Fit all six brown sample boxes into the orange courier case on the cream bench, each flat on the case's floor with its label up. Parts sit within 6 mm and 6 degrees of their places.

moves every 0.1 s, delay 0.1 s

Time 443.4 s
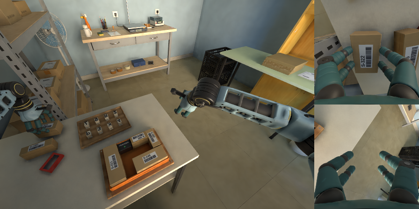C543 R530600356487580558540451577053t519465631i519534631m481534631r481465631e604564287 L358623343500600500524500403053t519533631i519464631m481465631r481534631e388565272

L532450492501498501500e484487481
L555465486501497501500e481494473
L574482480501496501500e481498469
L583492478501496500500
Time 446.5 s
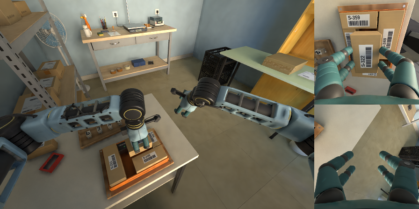C543 R530600356486580558540451577053t519465631i519534631m481534631r481465631e604564287 L480609314495599509543510410053t519533631i519464631m481465631r481534631e410565290

hold
L499501499
L499503500
L499506500
L499508499
L500507496
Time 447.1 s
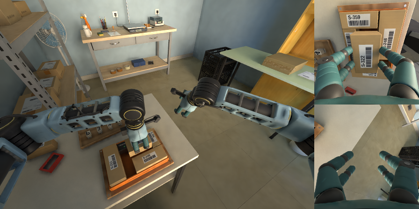C543 R530600356486580558540451577053t519465631i519534631m481534631r481465631e604564287 L480610314495599509543510410053t519533631i519464631m481465631r481534631e410566290

L501505495499500500500
L500504498495500498500
L499506502491500495500
L498511502491500495500
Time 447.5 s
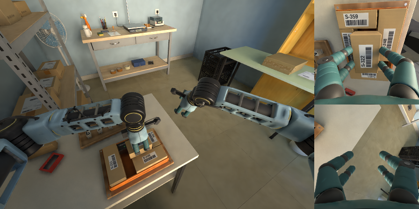C543 R530600356486580558540451577053t519465631i519534631m481534631r481465631e604564287 L480613314495600508543509410053t519533631i519464631m481465631r481534631e410567290

L499516501
L500517500
L502516500
L503514501
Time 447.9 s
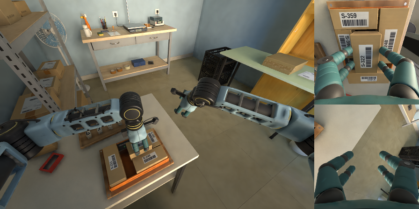C543 R530600356487580558540451577053t519465631i519534631m481534631r481465631e604564287 L480617314499600500543500410053t519533631i519464631m481465631r481534631e409570288

L503513502
L502509501
L501505500
hold
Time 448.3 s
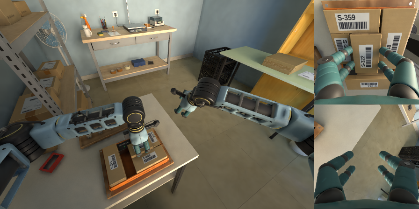C543 R530600356486580558540451577053t519465631i519534631m481534631r481465631e604564287 L481622315499600499543500410053t519533631i519464631m481465631r481534631e410572288

hold
L500500500
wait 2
Lt500488498i500520496m500520496r500482496
L500499499t500496499i500507499m500507499r500494499
Lt500501500i500499500m500499500r500501500
Lt500503500i500497500m500497500r500503500
Lt500505500i500495500m500495500r500505500
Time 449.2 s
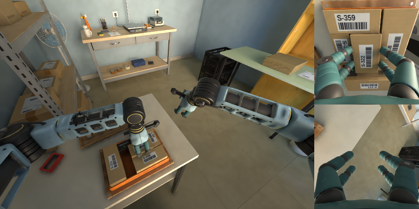C543 R530600357486580558540451577053t519465631i519534631m481534631r481465631e604564287 L481622315499600500543500410055t519534630i519463631m481464631r481535631e410572288

Lt500507500i500493500m500493500r500506500
Li500497500m500496500
Lr500503500
L499493499t500507500i500495500m500494500r500507500
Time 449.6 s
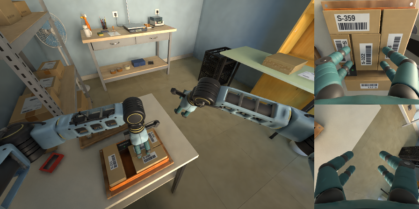C543 R530600356486580558540451577053t519465631i519534631m481534631r481465631e604564287 L481622315499600500543500410067t519541631i519457631m481458631r481541631e410572288

L499483499
L489471502502500501500
L470464505504500504500
L448468509506500506500e467478485
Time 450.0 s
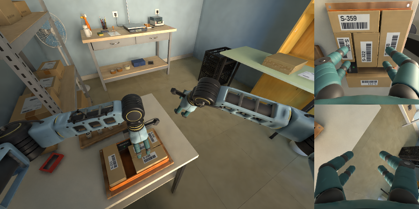C543 R530600356486580558540451577053t519465631i519534631m481534631r481465631e604564287 L480618315499600500543501410078t519547631i519453631m481453631r481547631e409570289

L430479511508499508500e456480474
L420491511509499509500e452484465
L415497508510499510500
L414499505510500510500
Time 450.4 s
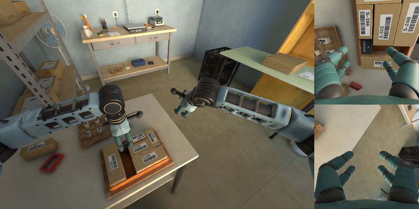C543 R530600356486580558540451577053t519465631i519534631m481534631r481465631e604564287 L461610319492599509543511411079t519548631i519453631m481453631r481547631e396564281

L414499501510500510500
L414500497509500509500
L414500493509500509500
L414500489509499509500
